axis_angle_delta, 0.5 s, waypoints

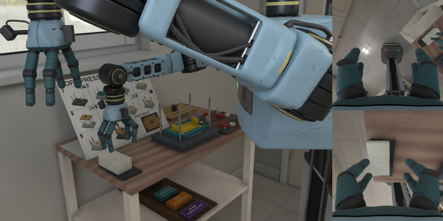R 473 -246 88, -1 0 -100, -62 -79 1, 74, tips 19 -45 131, 19 45 131, -19 46 131, -19 -45 131. L 496 87 346, 0 0 -100, 0 -100 0, 112, tips 19 66 131, 19 -66 131, -19 -66 131, -19 66 131. Base. Camera 214 658 489, 11 -95 -31, -99 -10 -3

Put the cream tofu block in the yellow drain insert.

right position: 1.4 1.7 -0.4; rotation: 0.34 -0.84 0.42 0.5; gripper: 7.5; thumb: 0.0 0.0 0.0; index: 0.0 0.1 0.0; middle: 0.0 0.0 0.0; ring: 0.0 -0.1 0.0
left position: 0.0 0.0 0.0; rotation: -0.95 -0.32 0.04 0.1
base: 0.0 0.0 0.0
